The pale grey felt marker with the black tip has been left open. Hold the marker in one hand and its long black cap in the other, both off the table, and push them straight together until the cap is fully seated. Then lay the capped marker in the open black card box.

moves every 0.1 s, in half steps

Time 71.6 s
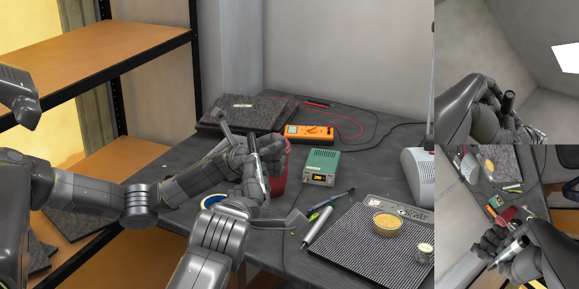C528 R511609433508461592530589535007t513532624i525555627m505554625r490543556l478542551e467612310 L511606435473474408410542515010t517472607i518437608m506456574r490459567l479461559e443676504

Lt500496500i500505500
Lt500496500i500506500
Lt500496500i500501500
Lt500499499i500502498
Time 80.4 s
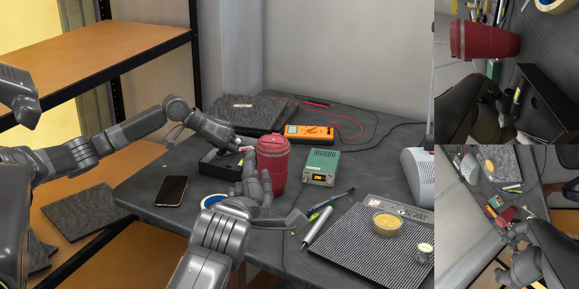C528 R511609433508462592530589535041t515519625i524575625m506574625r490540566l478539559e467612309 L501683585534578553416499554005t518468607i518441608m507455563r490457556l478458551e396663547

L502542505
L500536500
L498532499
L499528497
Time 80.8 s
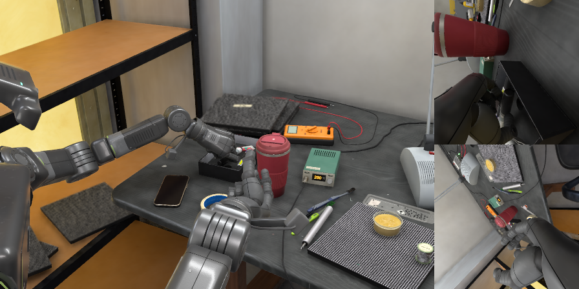C528 R511609433508462592530589535041t515519625i524575625m506574625r490540566l478539559e467612309 L501691585534578553416499554005t518468607i518441608m507455563r490457556l478458551e396666545

L499520497
L499514497
L499508497
hold
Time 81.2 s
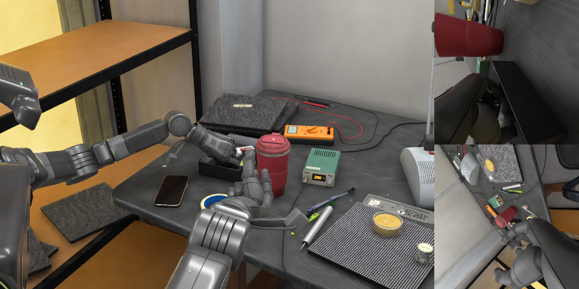C528 R511609433508462592530589535041t515519625i524575625m506574625r490540566l478539559e467612309 L501694585534578553416499554005t518468607i518441608m507455563r490457556l478458551e396667545

Lt499497498r500501501
hold
hold
Lt500499499i501503499
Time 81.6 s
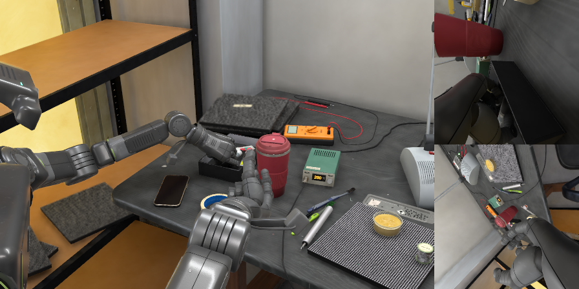C528 R511609433508462592530589535041t515519625i524575625m506574625r490540566l478539559e467612309 L501694585534578553416499554005t518468607i518441608m507455563r490458557l478458551e396668545

Lt501500500i500500501r500499499
Lt501501500i500499500
Lt500502500i500499499
Lt500503500i500498499
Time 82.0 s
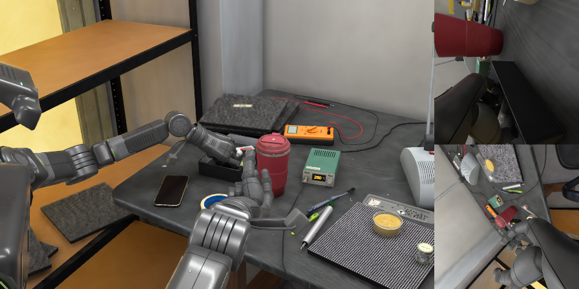C528 R511609433508462592530589535041t515519625i524575625m506574625r490540566l478539559e467612309 L501694585534578553416499554008t519470607i518439608m507455563r490457556l478458551e396668545

Lt499503500i499497499
Lt499505500i499494500m500501504r500502503l501502502
Lt499502499m500502507r500501503l500501503
Lm500502507r500502506l500502506
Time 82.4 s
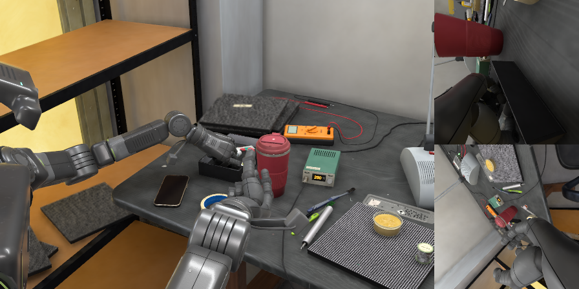C528 R511609433508462592530589535041t515519625i524575625m506574625r490540566l478539559e467612309 L501694585534578553416499554014t518474607i517434608m507457568r490458559l478460554e396668545

L498498499m500500506r500501504
Lm500499504r500500502l500500502
Lm500499503r500500502l501500502
L499494497i500500499
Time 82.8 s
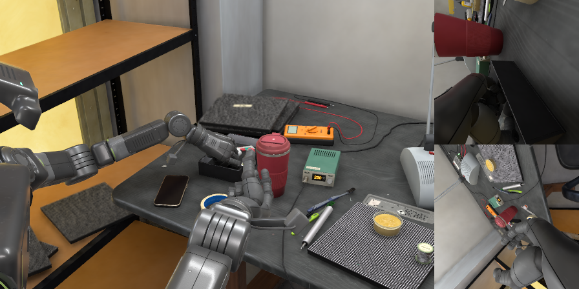C528 R511609433508462592530589535041t515519625i524575625m506574625r490540566l478539559e467612309 L501694585534578553416499554014t517474606i517433608m507456574r490459563l478461558e396668545

L499488497r500500502
L498476499r500500502l500500501
L498462499
L501450494
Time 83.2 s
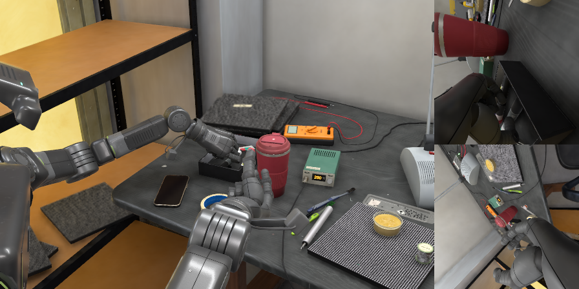C528 R511609433508462592530589535041t515519625i524575625m506574625r490540566l478539559e467612309 L501688585534578553416499554014t517474606i517433607m507456574r490459565l478461559e396665546

L501440485i500500501r500501501
L502434472t499506500i499494500
L501432461t498509500i499490500
L503436453
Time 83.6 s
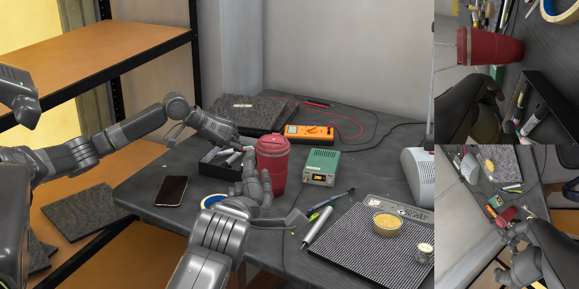C528 R511609433508461592530589535041t515519625i524575625m506574625r490540566l478539559e467612309 L502677579534578553416499554025t516481607i516425607m507456574r490460566l478461559e397663547

L503444453t500504500
L502456463
L501472476
L499486488
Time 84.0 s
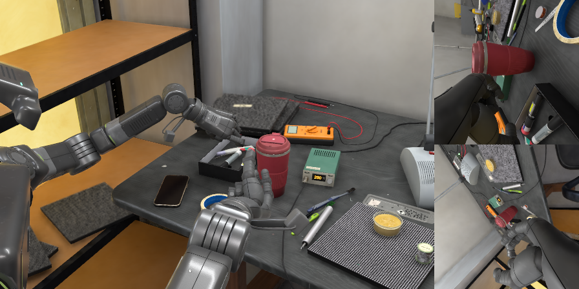C528 R511609433508461592530589535041t515519625i524575625m506574625r490540566l478539559e467612309 L502670573534578553416499554028t516483607i516423607m507456574r490460566l478461559e398661547

L500494496
hold
hold
hold
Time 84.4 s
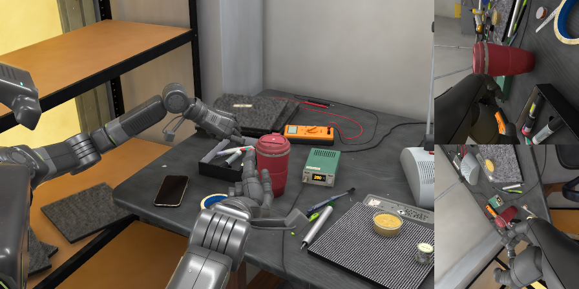C528 R511609433508462592530589535041t515519625i524575625m506574625r490540566l478539559e467612309 L502669573534578553416499554028t516483607i516423607m507456574r490460566l478461559e398660547

hold
hold
hold
hold
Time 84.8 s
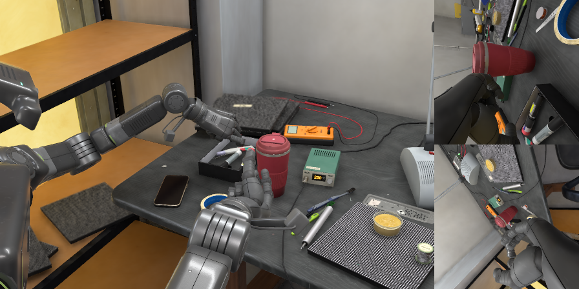C528 R511609433508462592530589535041t515519625i524575625m506574625r490540566l478539559e467612309 L502669573534578553416499554028t516483607i516423607m507456574r490460566l478461559e398660547

done
